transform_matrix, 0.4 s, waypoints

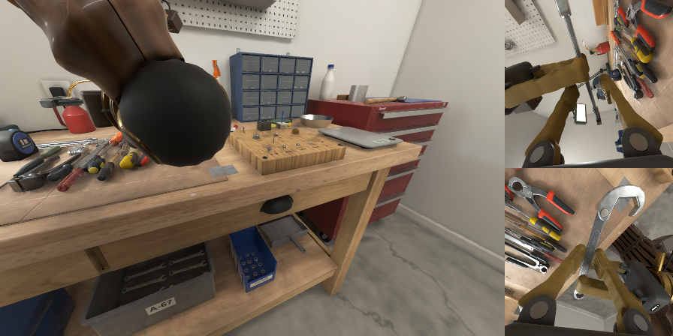R 523 8 155, 0 1 -100, -93 -38 0, 12. L 504 38 149, 93 37 0, 0 0 -100, 36. Camera 173 -37 171, 82 -36 -44, -40 -92 1
right matrix: 0.377 -0.926 -0.002 0.523 -0.926 -0.377 0.006 0.008 -0.006 -0.001 -1.000 0.155; gripper: 0.012
left matrix: 0.373 -0.004 0.928 0.504 -0.928 0.002 0.373 0.038 -0.004 -1.000 -0.003 0.149; gripper: 0.036

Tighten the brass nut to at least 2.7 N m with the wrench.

right matrix: 0.377 -0.926 -0.001 0.523 -0.926 -0.377 0.005 0.006 -0.005 -0.001 -1.000 0.155; gripper: 0.000
left matrix: 0.373 -0.004 0.928 0.458 -0.928 0.002 0.373 0.024 -0.004 -1.000 -0.003 0.150
